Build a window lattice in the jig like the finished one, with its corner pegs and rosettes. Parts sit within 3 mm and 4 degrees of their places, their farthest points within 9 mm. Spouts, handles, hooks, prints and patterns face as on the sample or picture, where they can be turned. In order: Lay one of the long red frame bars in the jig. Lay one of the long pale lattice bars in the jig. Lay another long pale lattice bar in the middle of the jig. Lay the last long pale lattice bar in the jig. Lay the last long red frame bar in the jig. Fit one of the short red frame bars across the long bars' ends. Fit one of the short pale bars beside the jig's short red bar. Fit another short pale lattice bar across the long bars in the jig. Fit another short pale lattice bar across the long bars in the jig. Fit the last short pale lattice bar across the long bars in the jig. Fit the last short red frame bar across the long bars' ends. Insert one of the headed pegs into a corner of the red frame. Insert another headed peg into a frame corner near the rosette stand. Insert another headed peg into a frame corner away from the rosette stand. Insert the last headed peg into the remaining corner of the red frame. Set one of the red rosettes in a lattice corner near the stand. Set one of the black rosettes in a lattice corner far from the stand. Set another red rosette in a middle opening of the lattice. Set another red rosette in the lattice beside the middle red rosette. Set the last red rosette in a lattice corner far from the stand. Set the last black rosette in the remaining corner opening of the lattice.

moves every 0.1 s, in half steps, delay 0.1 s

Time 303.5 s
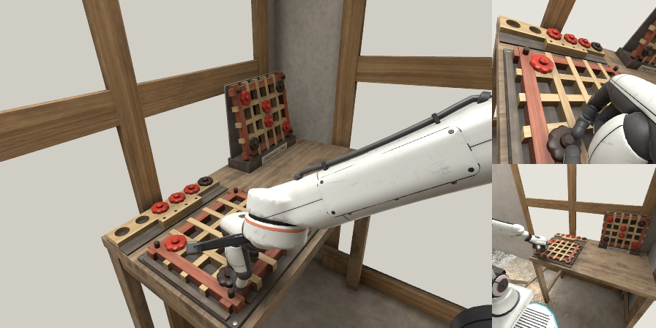C526 R486623359488599503476494597004t525548654i526582656m510564589r486561579l468559572e591515290

R497474505t500497499i500503500
R492464512t500495500i499506500m500499503r500499502l500499502
R472472537501502498500t500494501i499508500m500499508r500496505
R450488560t500496501i499507500m500497510r500497509l501497507
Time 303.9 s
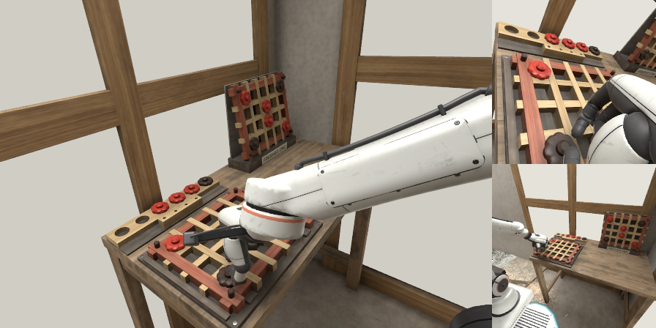C526 R484617361488599504477494597010t524544653i525587656m510563591r486560580l468559573e589515291

R435498575499504497500t500498501m499499510r500499506l502496506
R431498582501504498500m499500508r500500504l502498507
R430500583504504498500r500500503l501499505
R431500582504504498500m500500503r500500503l500501504
